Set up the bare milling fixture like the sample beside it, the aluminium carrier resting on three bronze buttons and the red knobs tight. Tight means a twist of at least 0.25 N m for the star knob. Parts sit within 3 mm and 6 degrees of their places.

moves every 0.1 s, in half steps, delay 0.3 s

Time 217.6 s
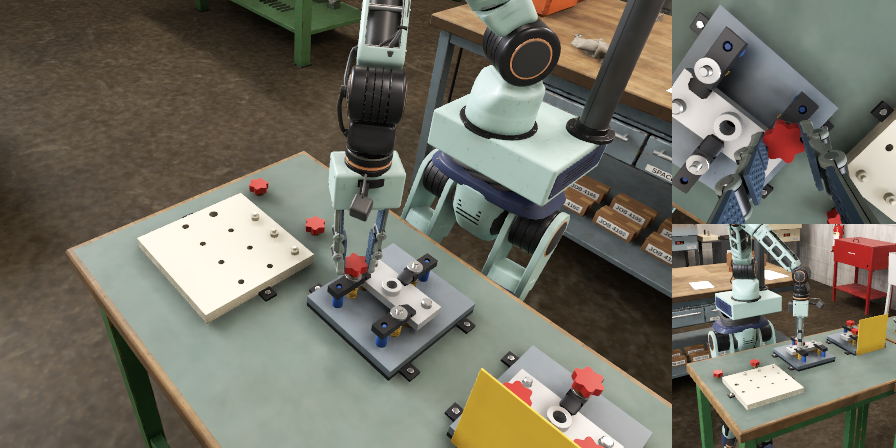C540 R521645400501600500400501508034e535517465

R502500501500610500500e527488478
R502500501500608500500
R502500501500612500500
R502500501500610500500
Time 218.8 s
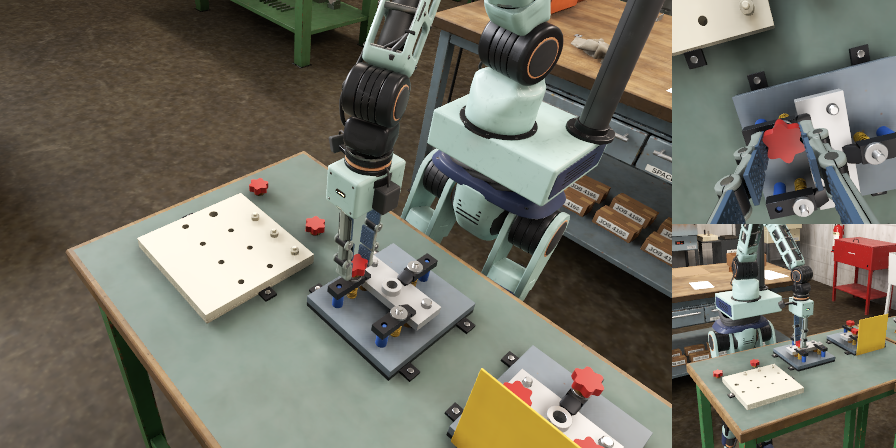C540 R521645400500600500580499560034e552510450

R500500500500604500500
R500500500500564500500
hold
hold
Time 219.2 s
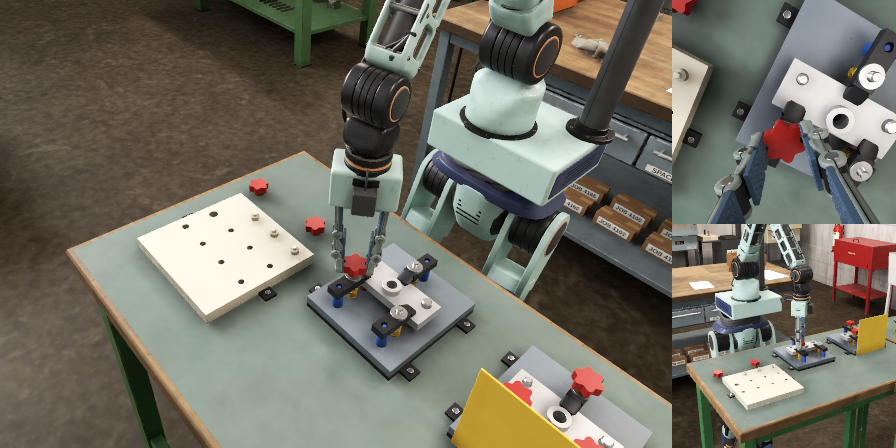C540 R521645400500600500598500481034e557509446

R500500500500500500500
hold
R500500500500500500519
hold
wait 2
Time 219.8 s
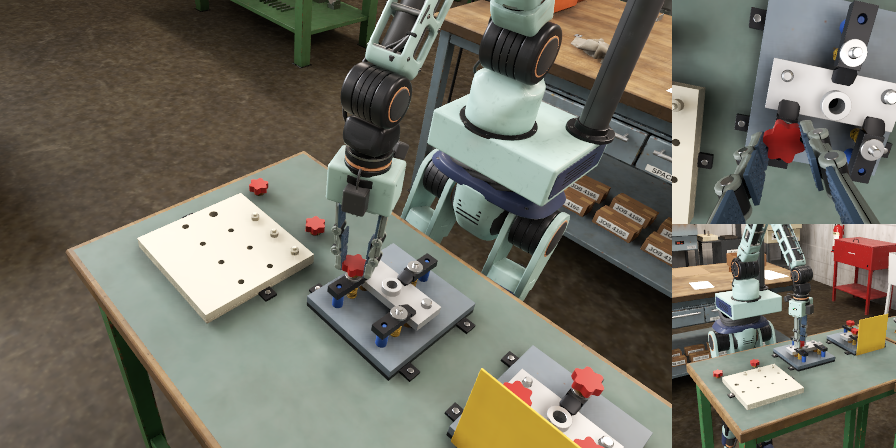C540 R521645400500600501593500463034e559509445

hold
hold
R500500500500492500500
R500500500500450500500
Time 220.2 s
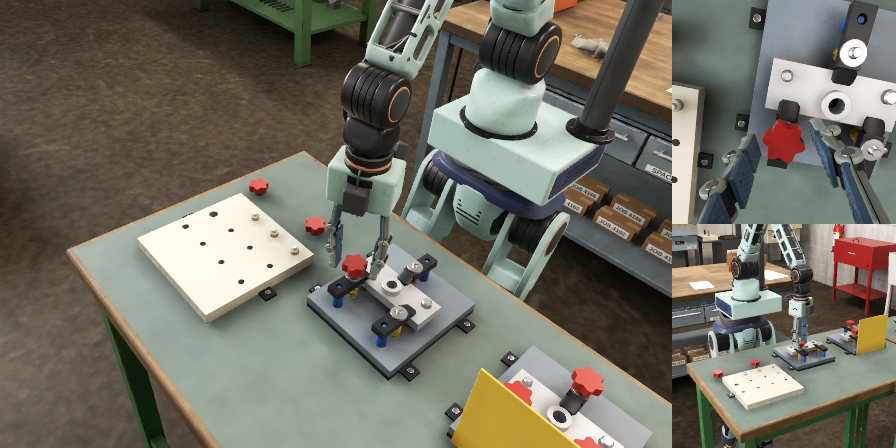C540 R521645400500600501593500463053e559509445

R500500500500406500500
R500500500500384500500
R500500500500382500500e471504526
R500500500500380500500
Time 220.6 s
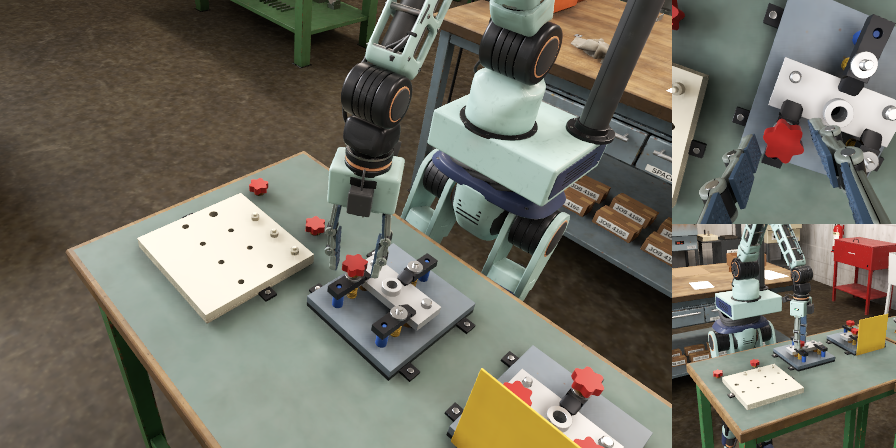C540 R521645400500600501600500498053e557509446

R500500500500380500500
R502500501500380500500
R500500500501382498500
R500500500501382498500e467510526
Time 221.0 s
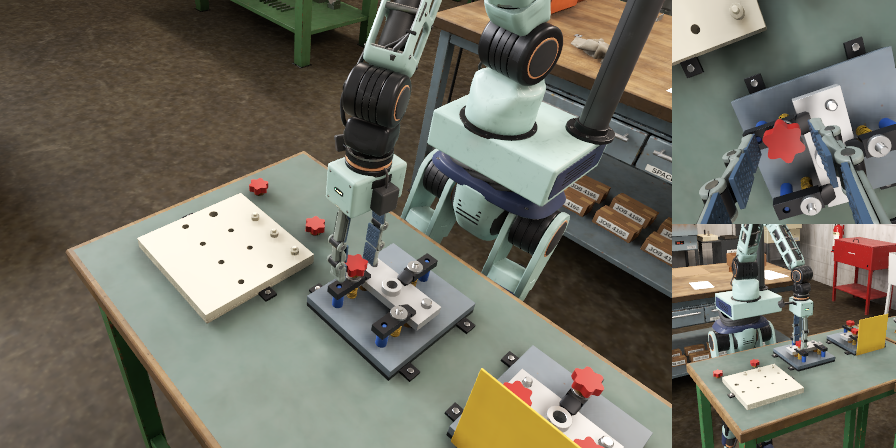C540 R521645400500600500572500570053e553510450

R500500500500382500500
R500500500500382500500
R500500500500382500500
R498500499500382500500e462518530
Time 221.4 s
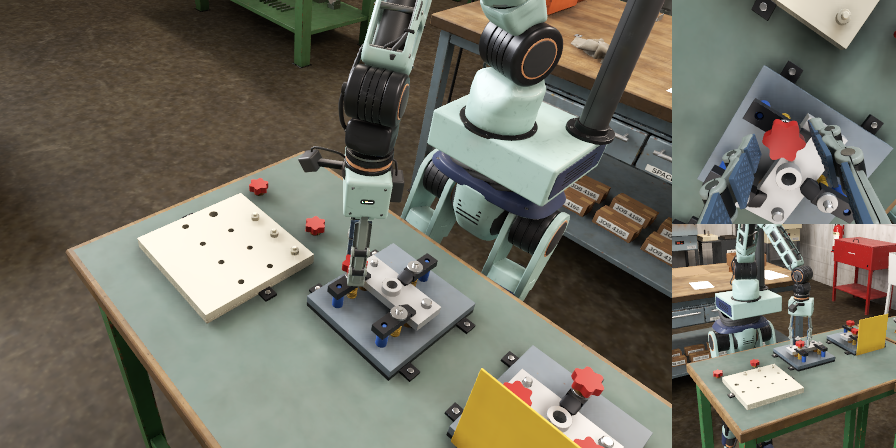C540 R521645400500600501490499600053e547511455

R500500500501380498500
R500500500501382498500
R500500500500382500500
R502502501500382500500
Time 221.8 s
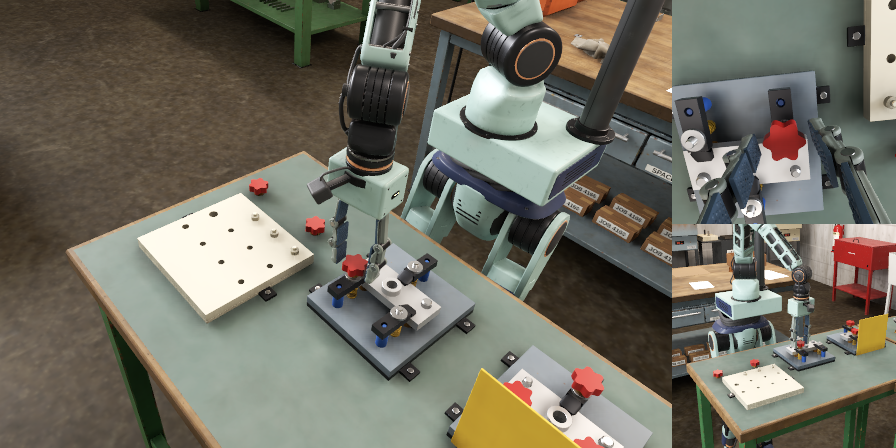C540 R521645400500600501416500555053e540514460

R500502500500380500500e460530531
R500500500501384498500
R500500500501382498500
R500500500500382500500
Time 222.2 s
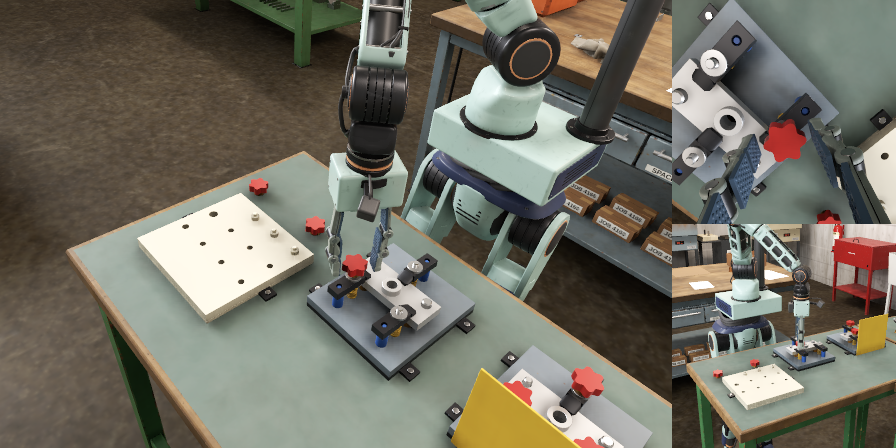C540 R522645400500600501405500468053e533519466

R500500500500382500500e463538529
R500500500498382499500
R500502500498384499500
R502502501500382500500e470540521
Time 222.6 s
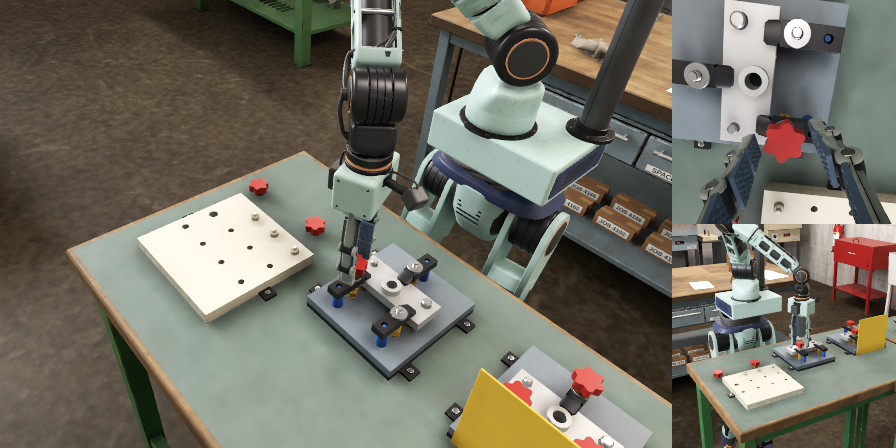C540 R522645400500600501466501406053e525526472

R500500500500380500500
R498500499500382500500
R500500500500392500500e478540513
R500500500500432500500
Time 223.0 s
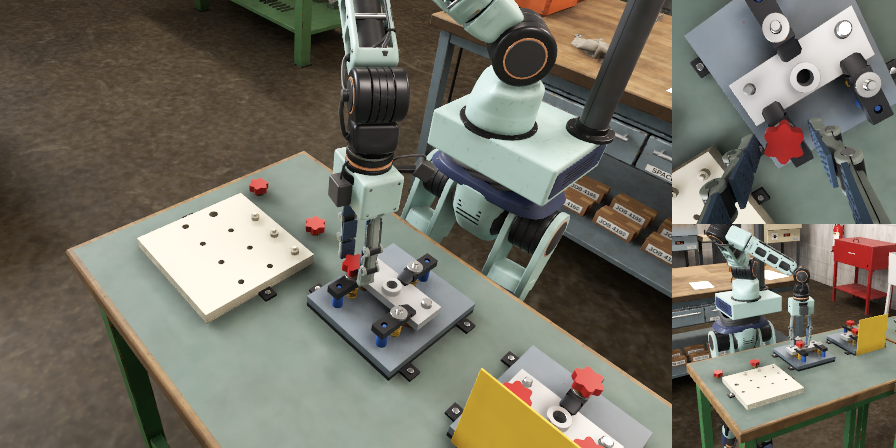C540 R522645400501600500552500415053e517535478

R500500500500476500500
hold
hold
R500500500500502500460
